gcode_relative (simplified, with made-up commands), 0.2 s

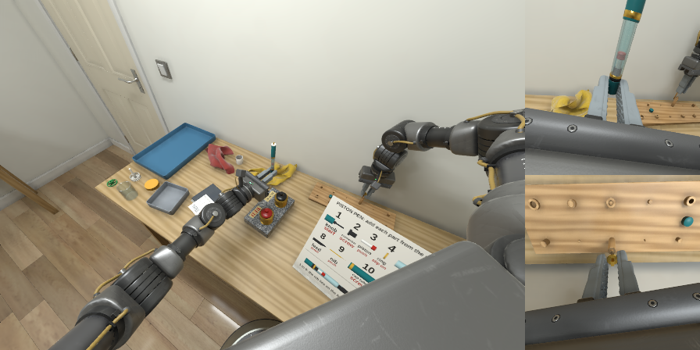R 447 -596 92, 0 0 -100, 63 78 0, 14. L 599 -237 193, 43 -90 0, -90 -43 0, 12. Base. Head -20 48. Camera 125 -28 751, 63 -23 -74, -34 -94 0

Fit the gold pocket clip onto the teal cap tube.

T1 G91 G1 X3.6 Y6.5 Z44.4 A0.0 B-0.2 C1.0 S0.0
T2 G91 G1 X0.0 Y0.0 Z0.0 A0.0 B0.0 C0.0 S0.3
